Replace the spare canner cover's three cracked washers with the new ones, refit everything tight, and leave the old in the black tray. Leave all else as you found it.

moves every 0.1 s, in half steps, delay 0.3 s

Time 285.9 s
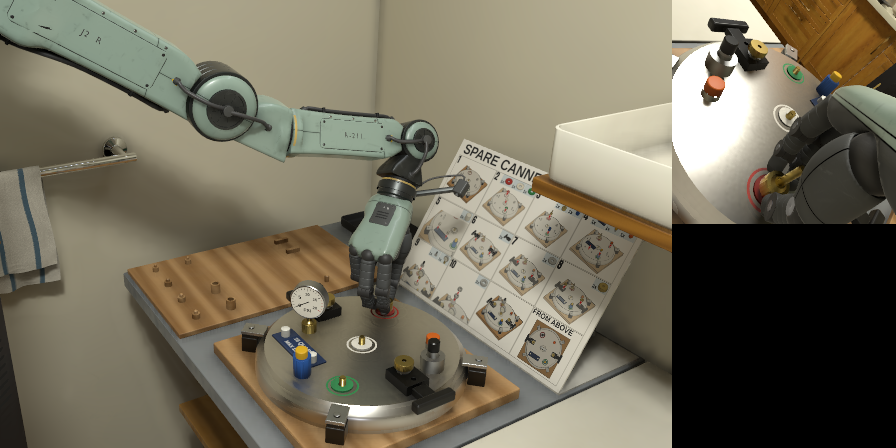C523 R523649522500600500452500412016t520537649i531575650m508570649r487551567e459567518

R501500498500466500500i500501500m500502500
R501500498500454500500t500495500i500505500m500506500r500500501
R500500500501446498500t500495500i500505499m500510500r500498506
R500500500499440497500i500503500m500509501r500499506
R498500499498432499500t499499500m500504501r500499507
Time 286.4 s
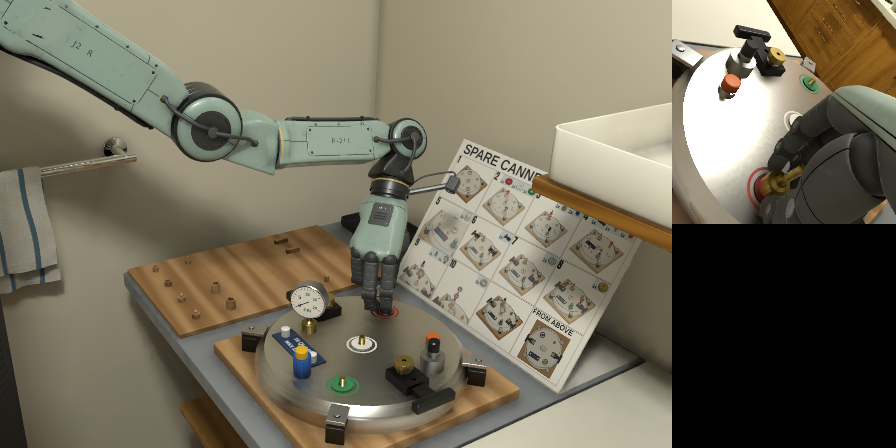C523 R523649522499600500471500404021t520535649i531578650m508573649r487551568e453575517

R499500497500428500500i500499500r500499506
R499500497501424498500r500498505
R499500497499418497500r500499503
R499500497499418497500
R501500498501422498500
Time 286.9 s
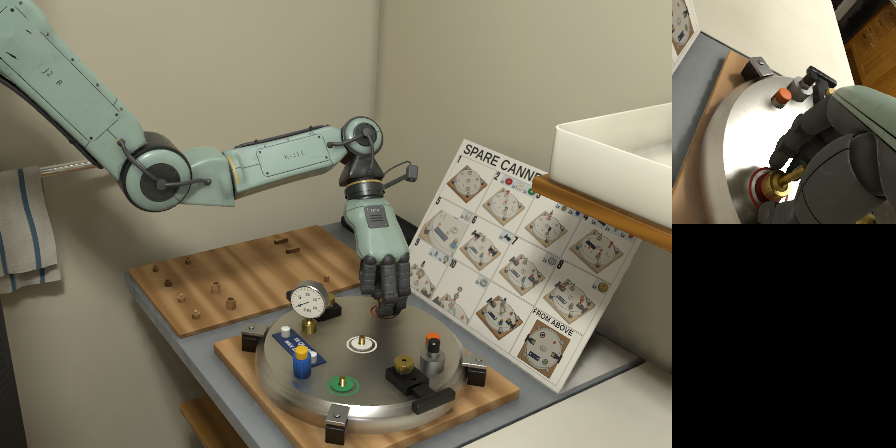C523 R523649521499600500533501406032t519531649i531581650m508582650r487549577e435592511

R500500500500426500500
R500500500500430500500
R503500499503434499500
R501502498503436499500
R501502498503438499500
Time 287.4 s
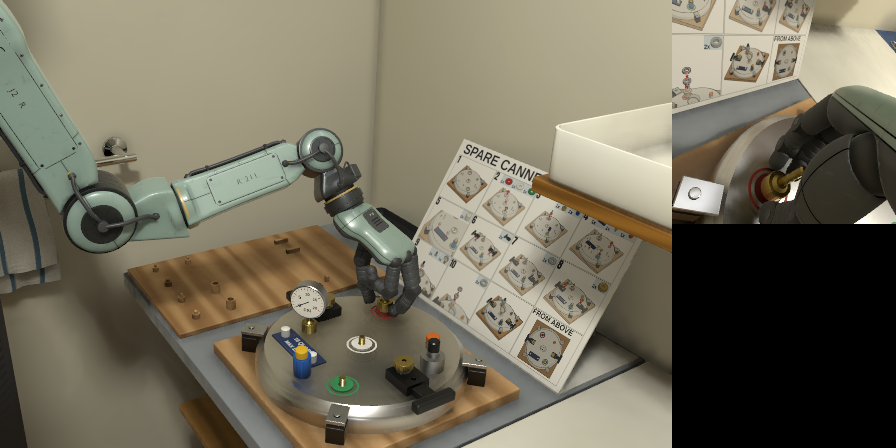C523 R523649521499600499588500453031t519531649i531581650m508582650r487548579e417604500

R501500498503440499500
R503500499500440500500
R502500501500440500500
R500500500502440501500
R501500498502438501500
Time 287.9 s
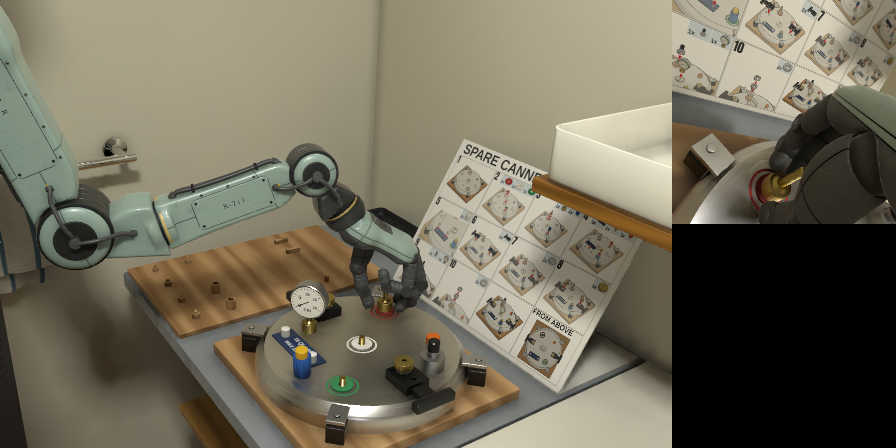C523 R523649521500600499599500512031t519531649i531581650m508582650r487548579e412606493

R503500499502436501500
R503500499502436501500
R500500500502434501500
R500500500501430503500
R500500500501428503500
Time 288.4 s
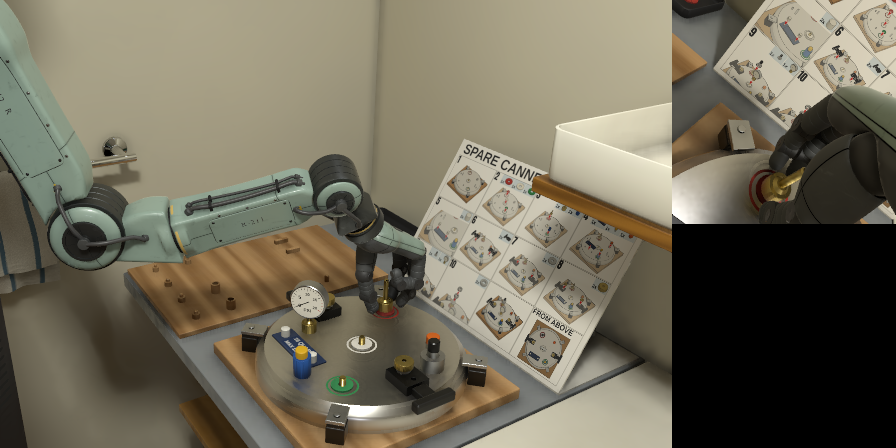C523 R524649521501600499576500565031t519531649i531581650m508582650r487548579e418604489

R502500501502424501500
R503500499500422500500
R500498500499424502500
R499498502499428502500
R500498500499434502500
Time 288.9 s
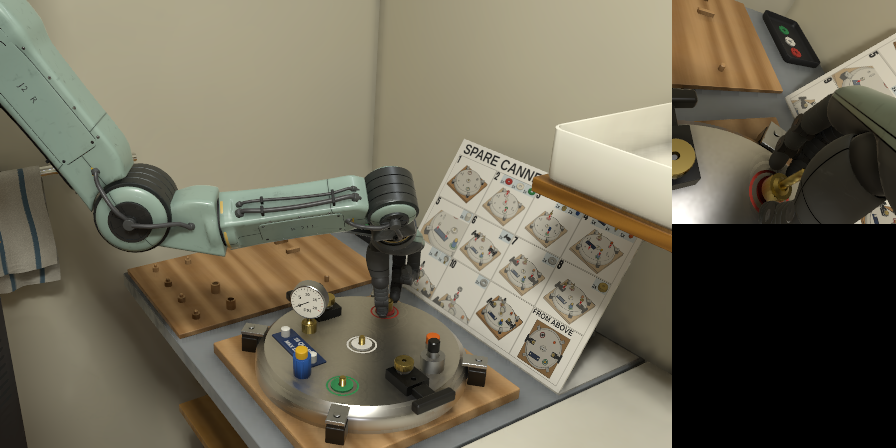C523 R524649521501600500517500599031t519531649i531581650m508582650r487548579e435596487

R500498500499440502500
R499498502499446502500
R499498502500460500500
R500498500500474500500
R498498499500486500500
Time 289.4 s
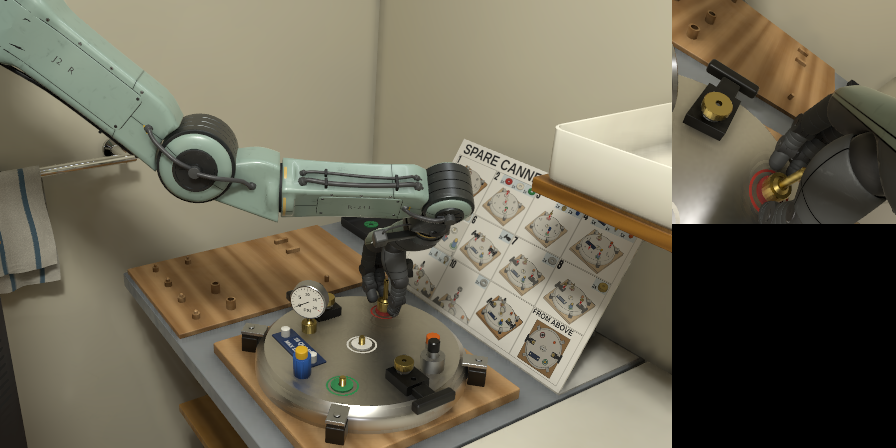C523 R524649521501600500455500589031t519531649i531581650m508582650r487548579e456579489

R500498500
hold
hold
Rt500502500i500498500m500498500
R500500500500502500500t500505500i500495500m500495500
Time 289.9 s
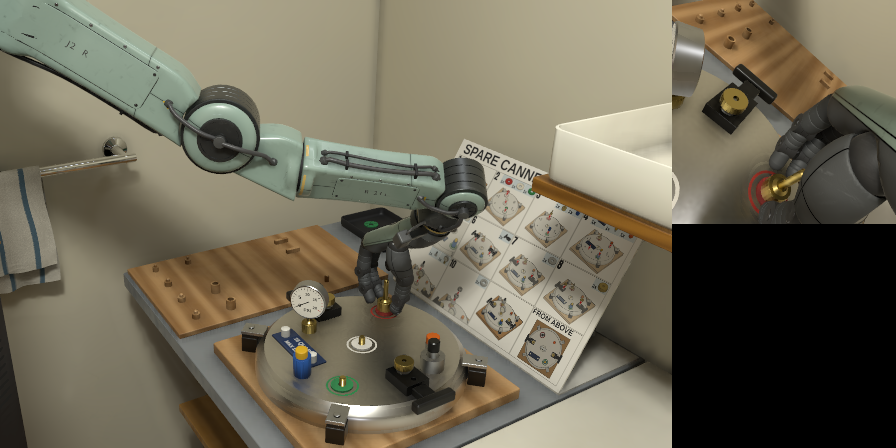C523 R524649521500600501440500580031t519531649i531581650m508582650r487548579e464569492

Rt500505500m500495500
Rt500505500i500495500m500494500
R500500500500502500500t500501500i500495500m500494500
R500500500500504500500t500499500i500495500m500494500
R498500499500506500500t500501500i500499500m500499500
R500500500500510500500t501509498i499497499m500498498r500500499
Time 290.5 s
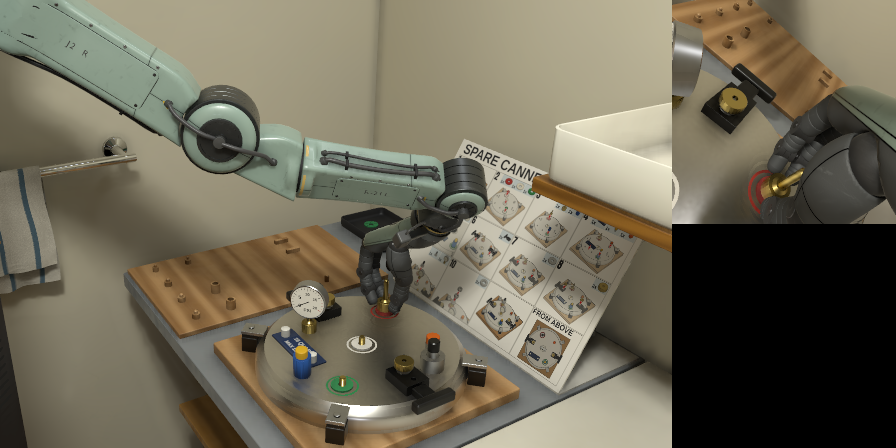C523 R524649521500600501440500580021t519535649i531576650m508576650r487548579e464569492

R501500498500520500500t502516496i499495498m500495497r500500497
R500500500500532500500t502519494i498492497m500492496r500500496
R498500499500546500500r500500496
R498500499500556500500i498491497m500491497r500500497
R497500501500562500500t502517495r500500497
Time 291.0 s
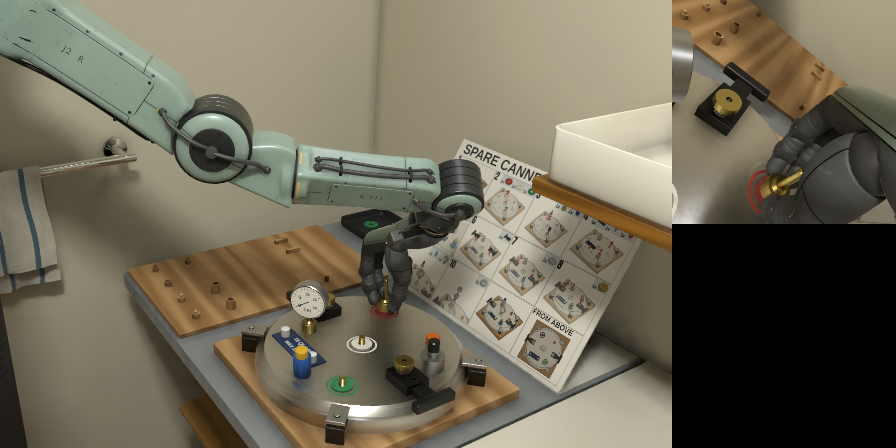C523 R524649521500600500449500586017t519537649i531573650m508573650r487548578e460574491

R498500499500568500500r500501497
R498500499500572500500
R498500499500576500500m499491496r500501497
R498500499500578500500
R497500501499574497500r500501497
